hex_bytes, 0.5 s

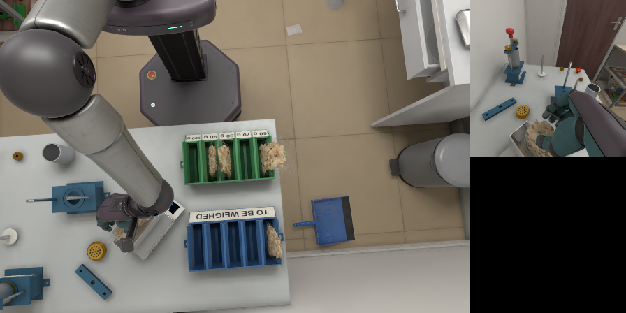R -305 840 -100, -12 87 -48, -97 0 23, 30, tips 15 27 126, 21 71 127, 4 72 127, -13 68 123, -30 71 113. Base. Camera 1037, 0 99 10, 100 0 0

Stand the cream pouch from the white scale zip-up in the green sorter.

7F885B7CB7B37DA88A4718007AF7F480284E7EF7FF8637F67FF8917F48088787E5800800800
